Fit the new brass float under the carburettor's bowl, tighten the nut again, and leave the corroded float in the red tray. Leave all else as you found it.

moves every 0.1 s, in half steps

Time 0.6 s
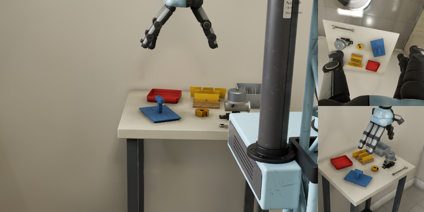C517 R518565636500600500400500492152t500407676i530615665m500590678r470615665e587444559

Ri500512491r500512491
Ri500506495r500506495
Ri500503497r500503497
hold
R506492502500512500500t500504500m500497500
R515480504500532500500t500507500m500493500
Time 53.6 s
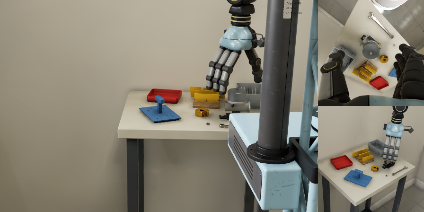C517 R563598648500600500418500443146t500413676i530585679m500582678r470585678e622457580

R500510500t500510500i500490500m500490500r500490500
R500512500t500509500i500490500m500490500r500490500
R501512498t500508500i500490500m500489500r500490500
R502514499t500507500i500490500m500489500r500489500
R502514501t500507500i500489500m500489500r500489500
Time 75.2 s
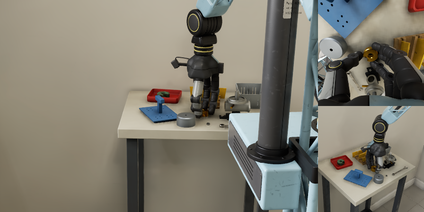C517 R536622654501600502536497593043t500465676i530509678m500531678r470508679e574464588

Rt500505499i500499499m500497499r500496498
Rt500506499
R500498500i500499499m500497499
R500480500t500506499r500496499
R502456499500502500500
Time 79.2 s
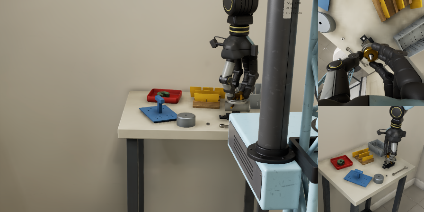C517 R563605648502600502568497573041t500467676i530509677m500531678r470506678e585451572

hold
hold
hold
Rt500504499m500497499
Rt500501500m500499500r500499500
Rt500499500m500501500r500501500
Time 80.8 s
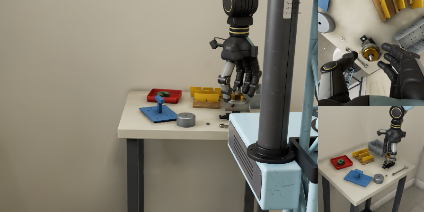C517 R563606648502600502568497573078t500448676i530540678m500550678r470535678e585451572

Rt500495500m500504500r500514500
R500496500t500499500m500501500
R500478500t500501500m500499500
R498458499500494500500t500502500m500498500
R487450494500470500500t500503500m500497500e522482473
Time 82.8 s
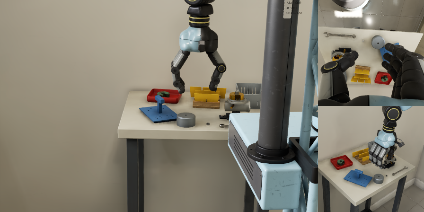C517 R529597635499600500400499495073t500451676i530546679m500547678r470546678e596452576

R457532484500412500500
R462542486501418498500
R476554489500440500500
R487558494500464500500
R498550499500484500500
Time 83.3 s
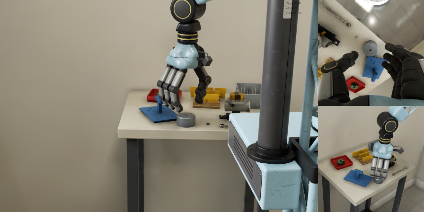C517 R522610633500600500417500444073t500451676i530546679m500547678r470546678e595461588

R500534500
R501516498
hold
hold
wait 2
R502512501
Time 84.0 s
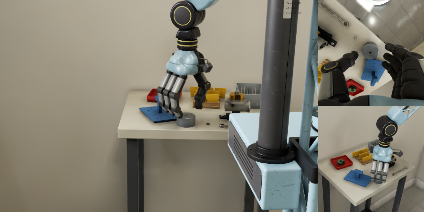C517 R522613632500600500418500443073t500451676i530546679m500547678r470546678e593463590

R503526503
R501532502
R500528500
R501522498
R502516501
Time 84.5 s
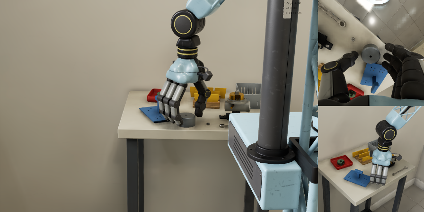C517 R523620633500600500418500443073t500451676i530546679m500547678r470546678e591466593

hold
hold
hold
hold
Rt500502500i500498500m500498500r500498500
Rt500505500i500495500m500495500r500495500
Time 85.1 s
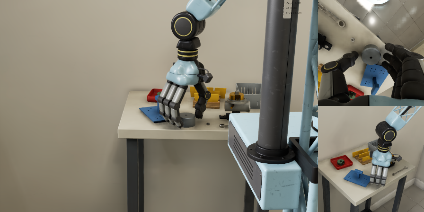C517 R523621633500600500418500443071t500452676i530546679m500546678r470546678e591467594

R500500500
Rt500505500i500495500m500495500r500495500
Rt500505500i500494500m500495500r500495500
Rt500505500i500494500m500495500r500495500
Rt500505500i500494500m500495500r500495500
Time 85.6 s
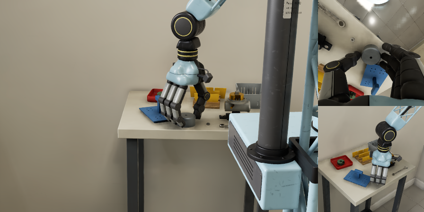C517 R523621633500600500418500443057t500458676i530538679m500539678r470538678e591467594

Rt500505500i500494499m500495500r500495500
Rt500501500i500494500m500499500r500495500
Ri500494500r500495500
Rt500499500i500495500r500495500
Ri500494499r500495500
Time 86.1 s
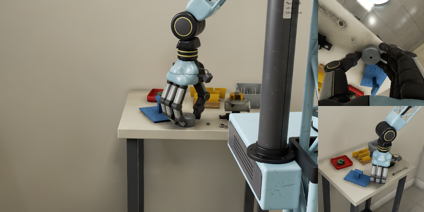C517 R523621633500600500418500443057t500459676i530529678m500539679r470531678e591467594

Ri500494500r500495500
Ri500495500r500495500
Ri500495500r500495500
Ri500495500r500495500
Ri500495500r500495500
Ri500500499r500495500
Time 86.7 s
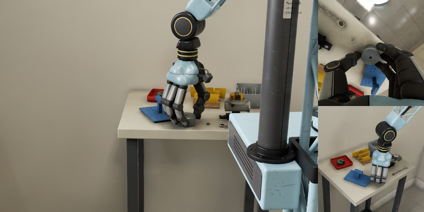C517 R523621633500600500418500443057t500458676i530522679m500538678r470524678e591467594

Rt500505499i500499499m500498499r500499499
Rt500510498i500496499m500495499r500498499
Rt500515496i500493498m500493498r500496498
Rt500515497m500493499r500494498
R500496500i500493498m500492499r500493498
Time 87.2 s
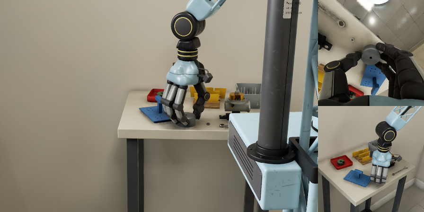C517 R523621633500600500418500443053t500461675i530521678m500537678r470524678e591467594

R500480500
R504458501m500491498
R515432504
R530418510
R549416518
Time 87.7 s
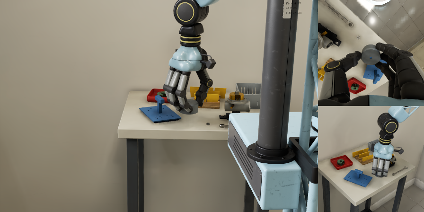C517 R526608634500600500418500443053t500461676i530521678m500537678r470523678e596460587

R564424524e561468459
R575436529
R583448531
R588460534
R592472535
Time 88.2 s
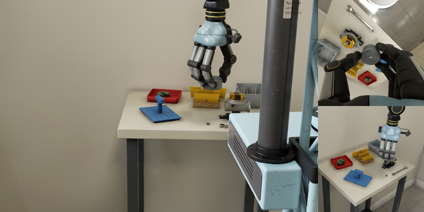C517 R545592641500600500418500443053t500461676i530521678m500537678r470523678e611453577

R590488535
R583504531
R556526522
R530542510
R510542503
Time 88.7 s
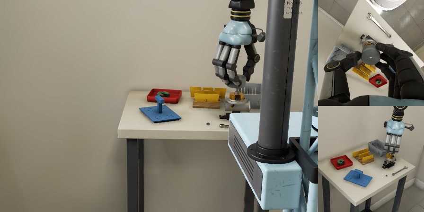C517 R562595648500600500418499443053t500461676i530521678m500537678r470523678e619455577

R502530501
R500516500
hold
hold
hold
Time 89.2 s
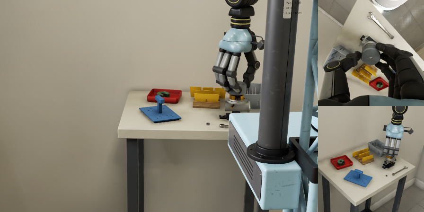C517 R563600648500600500418500443053t500461676i530521678m500537678r470523678e619456579

hold
R502504501
R502508499
R502510499
R502510501
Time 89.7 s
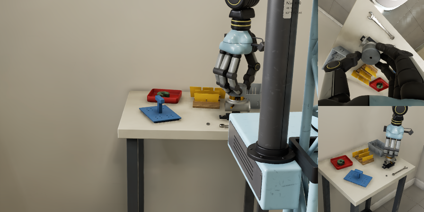C517 R563601648500600500418500443053t500461676i530521678m500537678r470523678e619457580

R500510500
R500512500
R501510498
R501510498
R500510500
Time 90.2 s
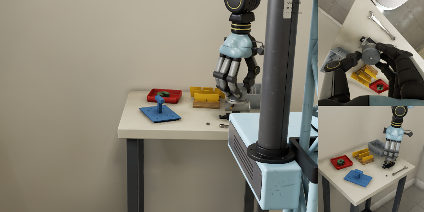C517 R563604648500600500418500443053t500461676i530521678m500537678r470523678e619458582

R500510500
R500506500
hold
hold
Rt500513498i500495499m500492499r500494498
R500500500t500504502i500506502m500500502r500505502
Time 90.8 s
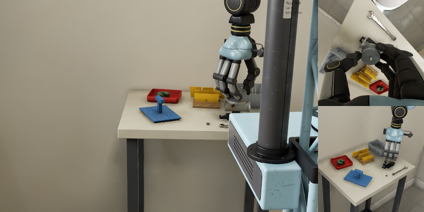C517 R563605648500600500418500443053t500461676i530521678m500537678r470523678e619458582

Rt500484507i500535506m500514504r500537507
Rt500460504i500583493m500538503r500581493
Rt500450498i500589480m500543499r500588479
Rt500461494i500565475m500532497r500554480
Rt500480495m500520496r500523486
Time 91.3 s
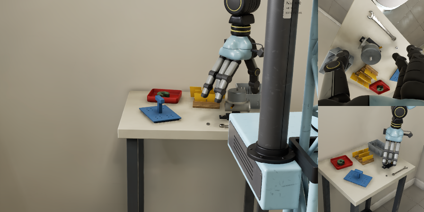C517 R563605648500600500418500443139t500417679i530612667m500579681r470611668e619458583

Rt500491497i500513490m500511497r500512491
Rr500511491
R500498500t500498499m500500499r500507494
R500488500t500503499m500495500
R500478500t500507499m500491500
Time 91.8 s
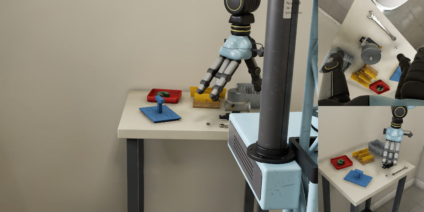C517 R563605648500600500418500443152t500410677i530624657m500587678r470624657e619458582

R500468500t500509499m500490500
R498464499500498500500t500510500m500490500
R491464494500492500500t500509500m500490500
R481468487500484500500t500508500m500489500
R467478477500474500500t500507500m500489500
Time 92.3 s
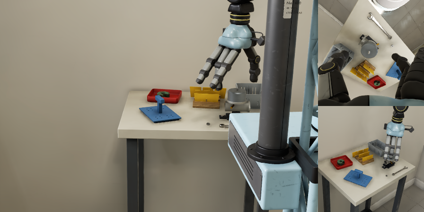C517 R561596646500600500421500439124t500424676i530625657m500571678r470624657e619454577

R456486469500466500500t500506500m500489500
R447494465500458500500t500507500m500489500
R445500464500454500500t500507499m500489500e496508514
R445510464498454499500t500508499m500488500
R447516465500454500500t500509499m500488498
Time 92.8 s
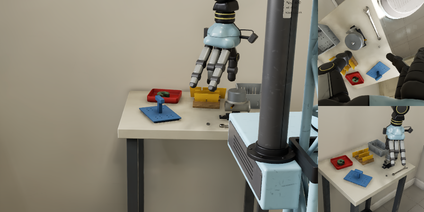C517 R548595638500600500449500414097t500434676i530625657m500554678r470624657e617455578

R453524468500460500500t500509500m500488493
R462530473500468500500t500509500m500489488
R475540485499478502500t500510500m500490485
R489548493499486502500t500510500m500490489
R497554497t500510497m500490494
